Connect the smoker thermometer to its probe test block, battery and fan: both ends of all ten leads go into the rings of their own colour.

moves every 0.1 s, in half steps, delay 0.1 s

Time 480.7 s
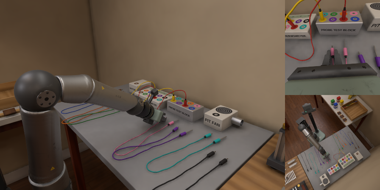C521 R522611459553560560574503432012e441538359

R483460488506508567500
R475454487508516584500
R469452492509526592500
R464458500506534594500e543520509
R457464507505542591500e520504519
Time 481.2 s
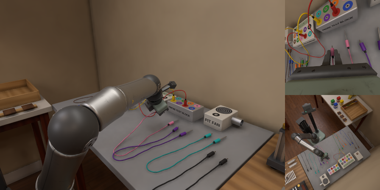C521 R517600456514578561546549426012e468552339

R454472510503550587500e502494516
R456476515500558581500
R457478519499564574500
R459476523498572568500
R464476528494578564500
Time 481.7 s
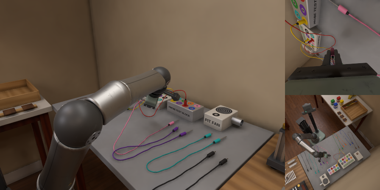C521 R505592459483573566461556427012e466549344

R469474534491582557500
R477470539490584551500
R484470544489586541500
R492472545490584533500
R494474548491584527500
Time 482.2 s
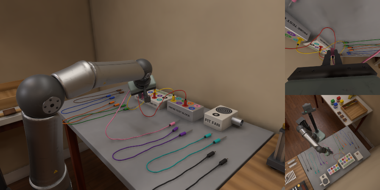C521 R498584469501573569403516483012e441538358

R500474550492582519500
R501476557492582515500
R509478570495584511500
R516480583497584506500
R526486602500558502500
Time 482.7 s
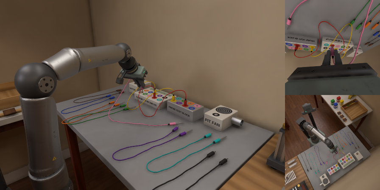C521 R498577484534580549418500557012e431536379

R534492615500524500500
R537518609e521542624
R531548593
R521568555
R505580521
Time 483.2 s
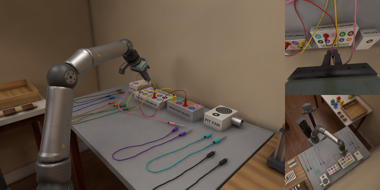C521 R507580512545581537436501577012e433545414

R500562500
R500542498
R500522498
hold
hold
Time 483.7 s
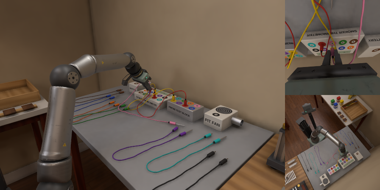C521 R508595514545581537436500577012e433546416

hold
R500500500
hold
hold
R498504502
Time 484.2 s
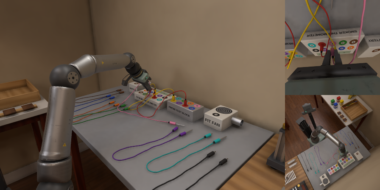C521 R508595514545581537436500577012e433546416

R496510501
R498514502
R500514500
R500516500
R500518500
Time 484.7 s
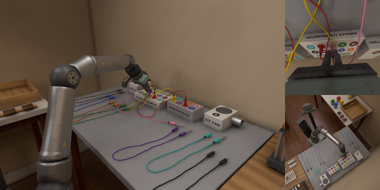C521 R507597515545581537436501577012e432546416

R500524500500500502500
R500526502498500504500
R502530502
R502526502
hold
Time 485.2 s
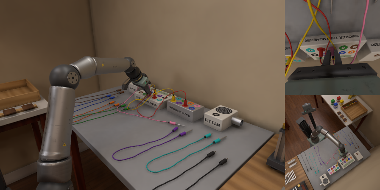C521 R507600515545581538436500577012e433546416

hold
R500514502
R500506502498500502500
R500504500
hold
R500502500
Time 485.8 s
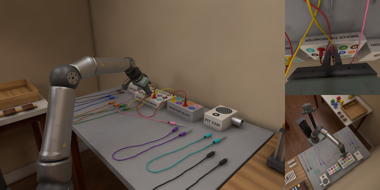C521 R507600514545581538436500576012e432546416

hold
R498502500500502500510
R498502500500502500507
hold
R502500500
hold
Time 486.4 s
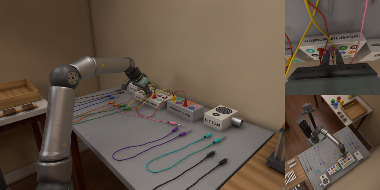C521 R507600514545581538436500577019e432546416

R496490498
R489474491
R478452481
R467432470496496498503
R462418451478480483500
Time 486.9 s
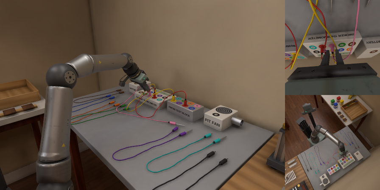C521 R503593512545581537436500577019e431545413

R468418434458464467504
R495438415440452460500
R527462401428448461500
R547478401422446466500
R552488406417446473500
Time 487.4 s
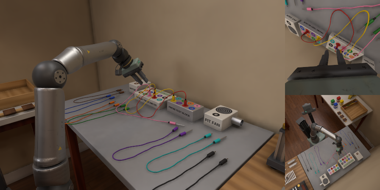C521 R502576490559579518421551534026e429539399

R555498412411448483500
R555504414410450491500
R555516416409450501500
R552532420410452511500
R546560439415456520500
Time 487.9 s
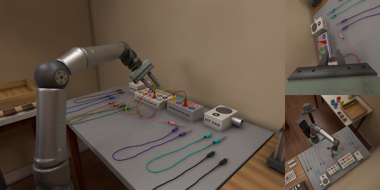C521 R517577466565575485430550448026e431539398

R536582456425462523500e512516548
R523588475445472521500e508518545
R512580487466482516500
R507558495483492508500
R504536499
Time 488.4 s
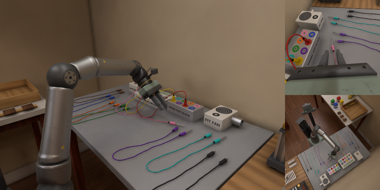C521 R524598457559572462445501416026e435543408

R502516498
R500506500
hold
hold
R504504497498498498500
R511510493497494494500
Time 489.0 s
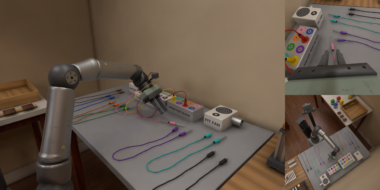C521 R524602457559571462445500416026e435544410

R522518487492490485500
R528526483488488480500
R529536481490490483500
R526540483495494489500
R517534490497496496500
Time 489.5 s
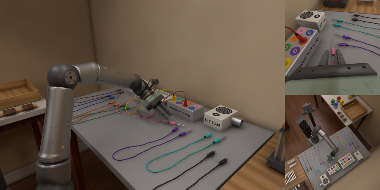C521 R530608453570561462452500412026e434544410

R509524495498498500496
R502512498500500500500
R500506500502500500479
hold
R498504500500500500500
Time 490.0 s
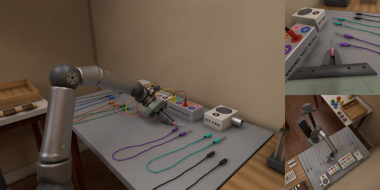C521 R533613452572559463454500411012e435544412

hold
R498502500
R496494501502500502500
R494480503509502507500
R491464505526502515500
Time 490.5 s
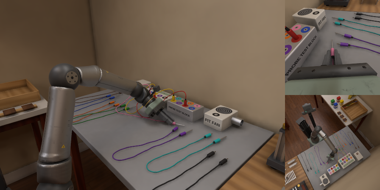C521 R532613452572559463454501411012e435544411

R487454504545504528500
R485444506564510538500
R485440508577518546500
R487438506580526550500
R491440505578534550500
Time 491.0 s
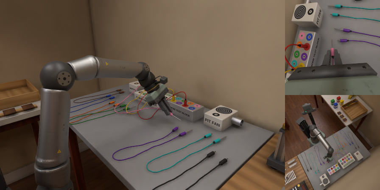C521 R529600454550587493443527422012e436539394

R496440503574542550500
R500436502570550551500
R508434497564556550500
R515432492561562548500
R523426491555568541500
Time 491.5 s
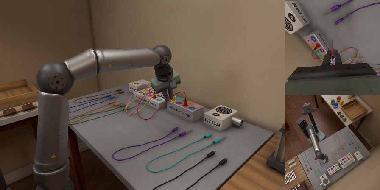C521 R529583454516589543407528478012e439538386

R539420493550572534500
R563426510540564519500
R589442527530552506500
R605470545520530499500
R608498554513510496500e576534584
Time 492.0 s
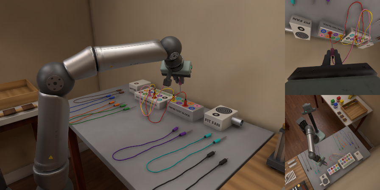C521 R543563455530569566409501542012e441538386

R590538554494502501500
R561568546477500509500
R534578531472498513500
R516576518474498513500
R503558506485500508500
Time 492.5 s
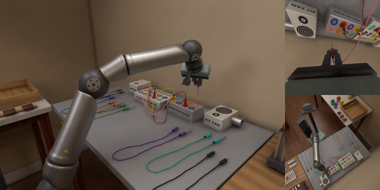C521 R563574467530576558411500545012e462550406

R500538502
R498516500498500500500
hold
hold
hold
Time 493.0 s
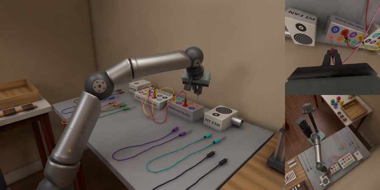C521 R564583468527581552411500546012e464552409

hold
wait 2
R500508500
R502516500
R502518500
R500516500
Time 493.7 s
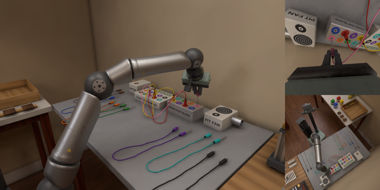C521 R564584468527581552411500545012e464552409

R500516500
R500518500
R500524500
R500532500
R500538500
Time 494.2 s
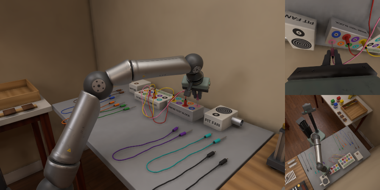C521 R564590468527581552411500545012e463551409

R500544500
R502550502496500503500
R502548502493500505500
R502536502494500503500
R502528502
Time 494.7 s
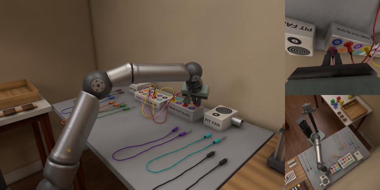C521 R564597469527581552411500545012e462551410

R502516500496500503500
R500504500500500502500
R500502498
hold
hold
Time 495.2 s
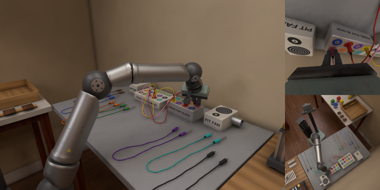C521 R564597468527581553411500545012e462551409

R500502500498500502510
R500502500498500502507e501504510
hold
hold
R499492496
R497482492
